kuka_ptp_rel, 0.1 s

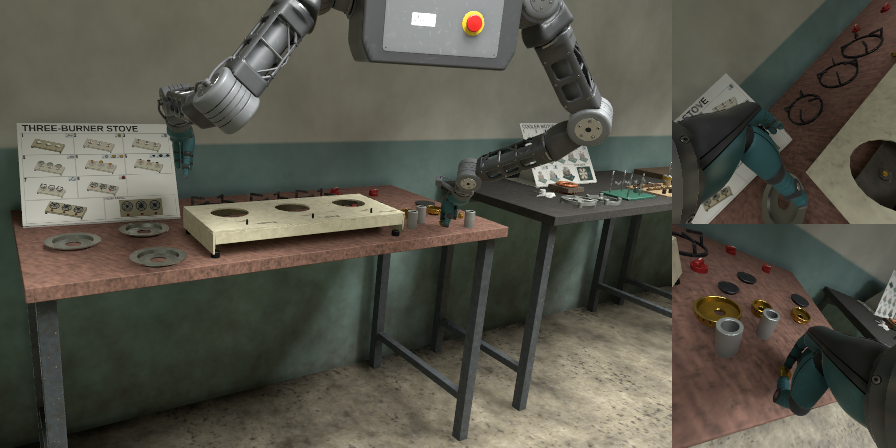R joints -6 42 -45 96 -15 -42 85, 382 -245 10, 5 13 -99, 97 -24 1, 5, tips 18 33 106, 18 61 107, 6 44 68, -10 41 60. L joints -33 31 32 108 53 -54 -20, 350 527 178, 0 0 -100, -100 0 0, 96, tips 15 12 123, 21 -106 124, 4 -106 125, -13 -107 122. Torso joints 588. Base. Camera -1250 438 490, 94 -20 -27, -19 -98 6

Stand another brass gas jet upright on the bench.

R: PTP_REL {A1 -1.71, A2 -0.37, A3 2.02, A4 -0.88, A5 -1.13, A6 3.98, A7 3.15}
R: GRIP(2.9)
